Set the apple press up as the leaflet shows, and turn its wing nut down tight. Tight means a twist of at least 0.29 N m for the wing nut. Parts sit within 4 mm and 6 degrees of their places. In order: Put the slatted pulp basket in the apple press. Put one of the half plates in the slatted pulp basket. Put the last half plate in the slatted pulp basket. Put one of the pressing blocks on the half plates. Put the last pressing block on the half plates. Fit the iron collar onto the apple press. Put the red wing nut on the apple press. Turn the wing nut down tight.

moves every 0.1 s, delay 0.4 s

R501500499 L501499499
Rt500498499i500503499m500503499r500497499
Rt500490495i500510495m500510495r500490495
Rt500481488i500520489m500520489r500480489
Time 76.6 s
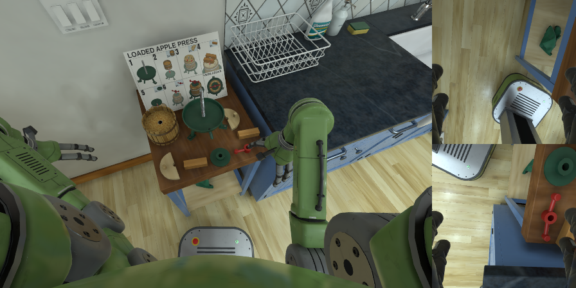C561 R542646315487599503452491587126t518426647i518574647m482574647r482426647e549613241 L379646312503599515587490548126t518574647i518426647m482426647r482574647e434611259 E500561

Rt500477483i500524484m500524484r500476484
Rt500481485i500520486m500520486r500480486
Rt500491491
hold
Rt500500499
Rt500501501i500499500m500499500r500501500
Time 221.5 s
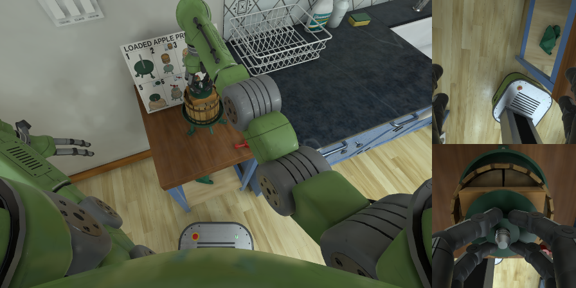C562 R486635385501600499592500539006t521490644i518512644m482514645r482484645e518577315 L379642311504599515587490548126t518574647i518426647m482426647r482574647e435607258 E500562

Rt500501500i500506501
Rt500506499i500493499m500492498r500507498
Rt501516495i500475492m500476492r500523492
Rt500525491i500462484m500463484r500536484
Rt500522492i500469486m500470487
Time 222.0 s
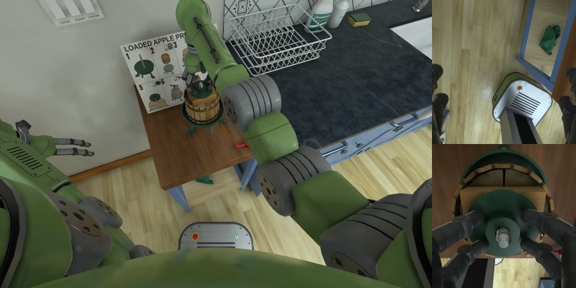C562 R486635385501600499592500539042t518470646i518528646m482528646r482474646e518577315 L379642311504599515587490548126t518574647i518426647m482426647r482574647e435607259 E500562

Rt500512497i500482494m500485495r500517494
R501498499t500505499i500491498m500494499r500508498
Rt500501501i500496500m500499501r500503501
Rt499499500i500499500m500501501r500500501
Rt499499501i500500501m500502501r500499501
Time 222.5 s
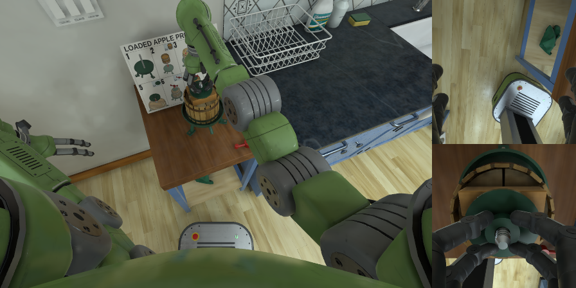C562 R486635385501600499592500539016t519483644i518514643m482512642r482487643e518577315 L379642311504599515587490548126t518574647i518426647m482426647r482574647e435607258 E500562

Rt499498501i500501501m500503501r500498501
Rt500498501i500502501m500503501r500497501
Rt500501500i500500501m500501501r500499501
Rt500501500
Rt500497501i500506501m500506501r500494501
Rt500500501i500500501m500500501r500500501
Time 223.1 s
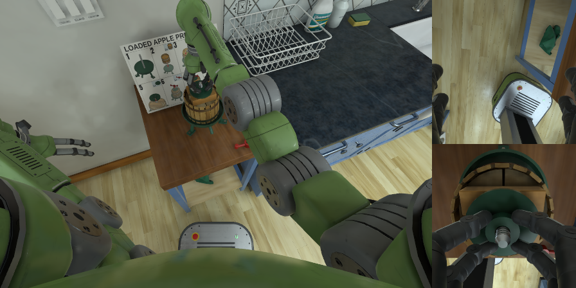C562 R486635385501600499592500539021t518480646i518517646m482517645r482483645e518577315 L379642311504599515587490548126t518574647i518426647m482426647r482574647e435607259 E500562

Rt500496500i500506500m500506500r500494500
Ri500505500
Rr500495500
hold
hold
R502488497
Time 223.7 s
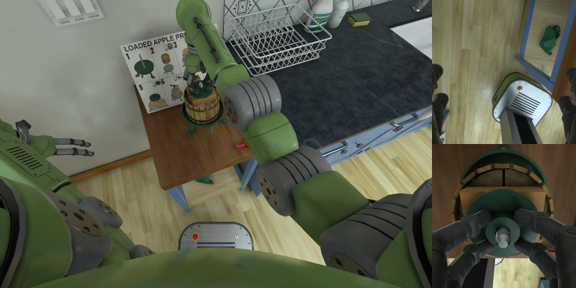C562 R486635385501600499592500539027t518478646i518520646m482522646r482479646e518577315 L379642311504599515587490548126t518574647i518426647m482426647r482574647e435607259 E500562

R502475495500499500500
R504464489501496500500t500499500i500502500m500502500r500498500
R508464480501492500500m500501500r500499500
R516478473500484500500
R525497472500477500500
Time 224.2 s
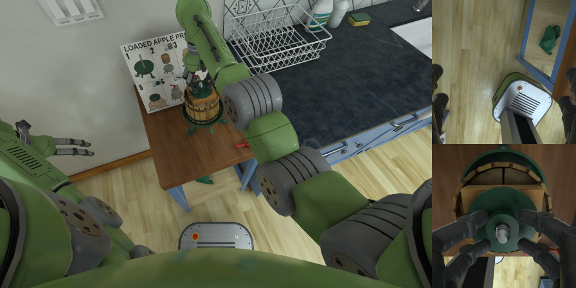C562 R486630384500600499592500540031t518476646i518523646m482524646r482476646e518574314 L379642311504599514587490548126t518574647i518426647m482426647r482574647e435607258 E500562

R531519476499474500500
R533533480499473500500
R534539482499472500500
R533540482499472500500
R532539482499473500500
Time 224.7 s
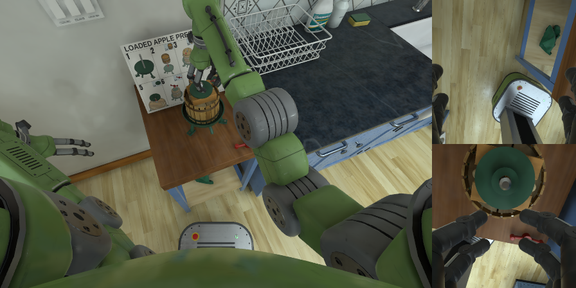C562 R495624373500600502574499567034t518475646i518525646m482525646r482475646e526579302 L379642311504599515587490548126t518574647i518426647m482426647r482574647e435607259 E500562

R533539481500472500500
R534539481500472500500
R533538482499473499500
R533538482499473499500
R531537483500473500500
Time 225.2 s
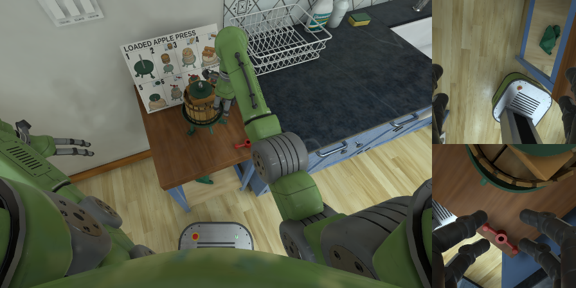C562 R513645363498600501530499595034t518475646i518525646m482525646r482475646e536600290 L379642311504599514587490548126t518574647i518426647m482426647r482574647e434607259 E500562

R529534484500475500500
R524529486500479500500
R518522489500484500500
R513515492500489500500
R507507496
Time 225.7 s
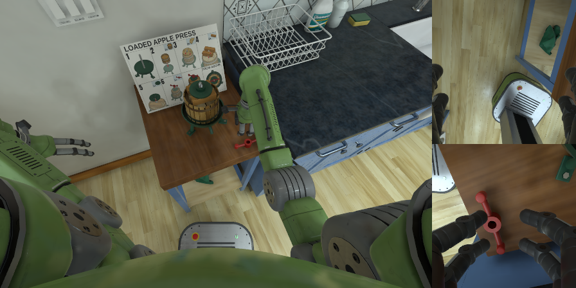C562 R530665354498600500480500598034t518475646i518525646m482525646r482475646e544616279 L379642311504599515587490548126t518574647i518426647m482426647r482574647e434607259 E500562

R503502498500499499500
hold
R500499499
hold
hold
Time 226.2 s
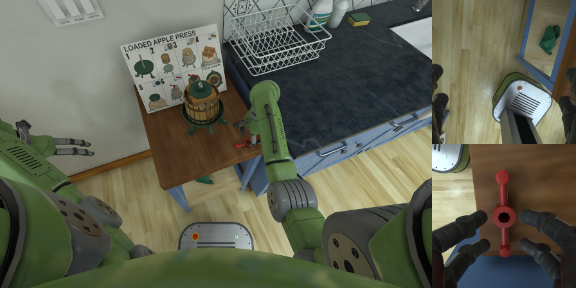C562 R535673351498600500464500593034t518475646i518525646m482525646r482475646e546620275 L379642312504599515587490548126t518574647i518426647m482426647r482574647e434607259 E500562

hold
R500499500
hold
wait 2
R501509498
R501519498
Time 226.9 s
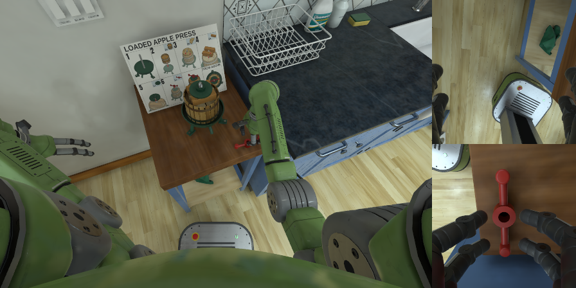C562 R535672351499600500464500593034t518475646i518525646m482525646r482475646e546620275 L379642312504599515587490548126t518574647i518426647m482426647r482574647e434607259 E500562

R501521498
R501518498
R501517499
R500514499
R500508499
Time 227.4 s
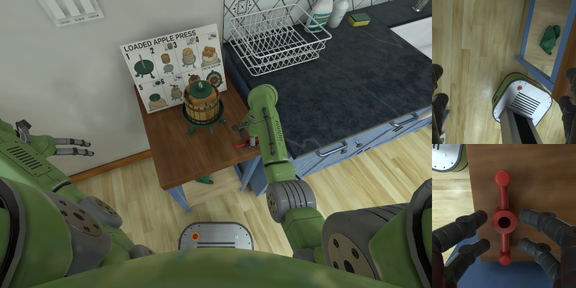C562 R535679350499600499464500593034t518475646i518525646m482525646r482475646e546622275 L379642312504599515587490548126t518574647i518426647m482426647r482574647e434607259 E500562

hold
hold
Rt500502500i500498500m500498500r500503500
Rt500504500i500496500m500496500r500505500
hold
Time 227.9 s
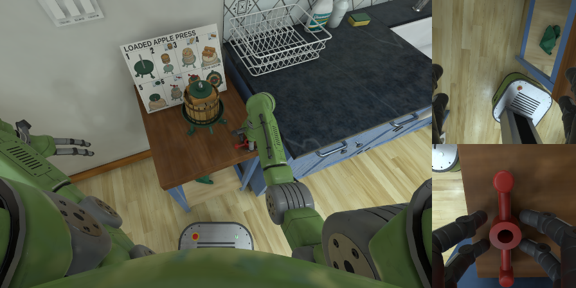C562 R535685350499600499464500593034t518475646i518525646m482525646r482475646e546624274 L379642312504599515587490548126t518574647i518426647m482426647r482574647e434607259 E500562

Rt500504500i500496500m500496500r500505500
Rt500504500i500496500m500496500r500505500
Rr500505500
Rt500504500i500496500m500496500r500505500
Ri500496500r500505500
Rt500504500m500496500r500505500
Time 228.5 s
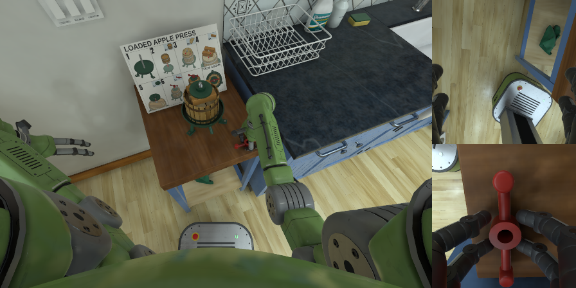C562 R535685350499600500464500593023t518481646i518520646m482520646r482482646e546625274 L379642312504599515587490548126t518574647i518426647m482426647r482574647e434607259 E500562

Rt500504501i500501501m500496501r500505500
Ri500501500m500496500r500506499
Rt500498500m500495500r500506499
Rm500494500r500506500
Rr500506499
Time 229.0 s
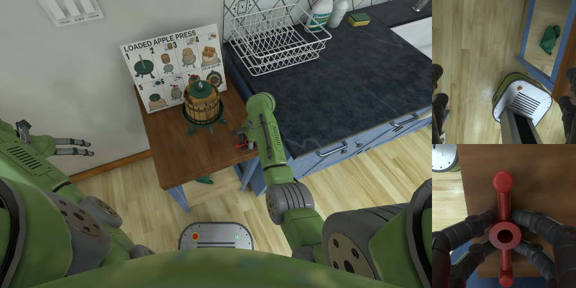C562 R535685350499600500464500593015t518486646i518517647m482516647r482487647e546624274 L379642312504599515587490548126t518574647i518426647m482426647r482574647e434607259 E500562

Rt500507498i500493498m500491496r500509496
Rt500518493i500478491m500477488r500524487
Rt500526487i500465481m500464477r500536476
Rt500519490i500473485m500469482r500531481
Rt500516492i500476488m500472484r500528483
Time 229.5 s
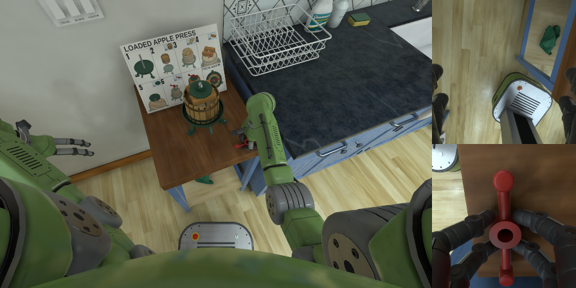C562 R535685350499600500464500593016t518485646i518517646m482514648r482489648e546624274 L379642312504599515587490548126t518574647i518426647m482426647r482574647e434607259 E500562

Ri500477488m500472485
hold
hold
R500487500
R498475501500499501500
R490467506500496502500t499517491i500475486m500471483r500530482
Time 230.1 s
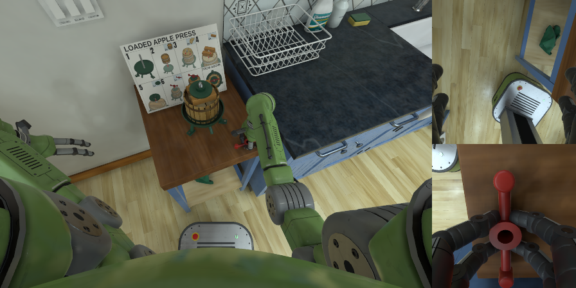C562 R535685350499600499464500593007t519490645i518513645m482512646r482491647e546625274 L379642311504599515587490548126t518574647i518426647m482426647r482574647e434607259 E500562

R482463511500494502500
R477460515500493503500t499519489i500471484m500467480r500533479
R476461516500492503500t500522488i500468482m500464478r500536476
R475461516500492503500t500523487i500467480m500463476r500537474
R475460516500492504500
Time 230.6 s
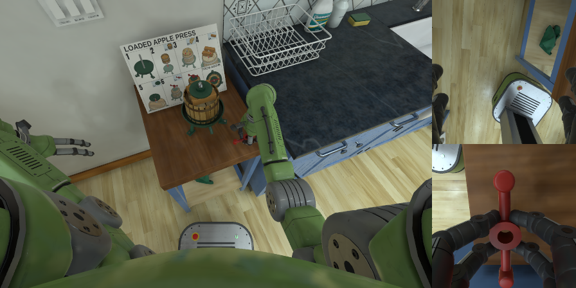C562 R531672353496600500459499591007t519490645i518513645m482512646r482491647e545619278 L379642312504599515587490548126t518574647i518426647m482426647r482574647e434607259 E500562

R475459516501492504500
R475459516502492503500
R475460515503492503500e489478520
R474459515503492504500e489478521
R474460516503493504500
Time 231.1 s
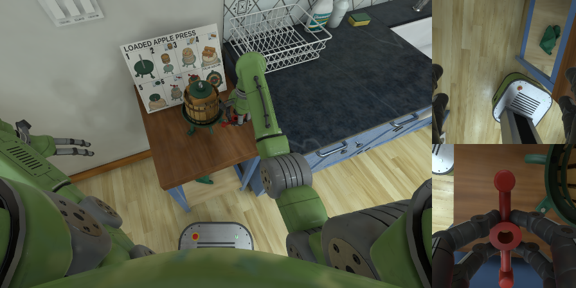C562 R517651362490600499446495584006t519491645i518513645m482512646r482491646e540606289 L379642311504599514587490548126t518574647i518426647m482426647r482574647e434607259 E500562

R475461516503493503500
R474462517502492502500
R472466519501492500500
R472481521498494496500
R474496522496497491500
